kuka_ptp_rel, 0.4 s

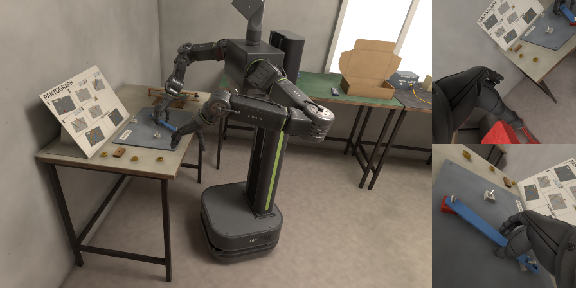R joints 68 57 -99 125 32 -51 57, 436 -137 28, 0 0 -100, 87 49 0, 35, tips 13 16 105, 20 63 106, 5 63 106, -8 33 54, -18 33 49. L joints 127 103 -121 124 91 -63 -8, 398 372 193, 0 0 -100, -87 50 0, 81, tips 13 10 103, 18 -89 104, 3 -90 105, -11 -90 102, -24 -88 86. Torso joints 665. Base. Camera 560 1164 699, -26 -81 -52, -96 27 6

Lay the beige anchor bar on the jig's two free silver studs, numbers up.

R: PTP_REL {A1 3.70, A2 1.70, A3 0.50, A4 2.15, A5 5.92, A6 -0.11, A7 -4.68}
